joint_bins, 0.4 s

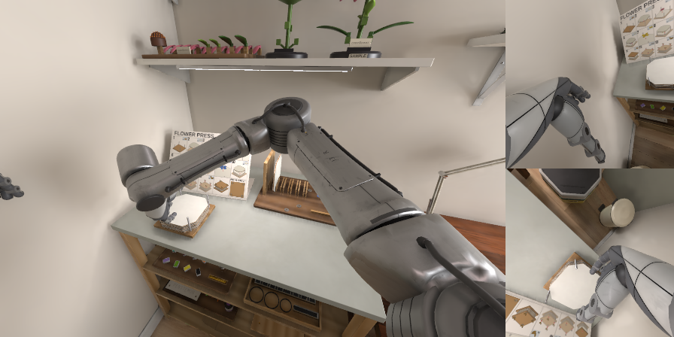R joints 100 35 -90 108 77 -77 -43, 657 -21 158, 72 -43 -54, -33 47 -82, 51, tips 11 2 134, 16 93 134, 7 47 80, -10 43 71. L joints 96 85 -74 104 -93 72 -137, 602 300 305, 0 0 -100, -100 0 0, 104, tips 9 10 133, 25 -112 135, 6 -113 135, -11 -113 131. Torso joints 684. Base. Head -27 30. Camera 137 -38 557, 77 -39 -51, -45 -89 0

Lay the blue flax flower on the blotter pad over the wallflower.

118 182 144 152 150 136 147 92 128 135 128 129 121 125 128 128 126 128 128 126 127 128 128 128 128 127 128 255 128 128 128 128 128 128 128 128 128 128 128 128 129 128 128 128 128 128
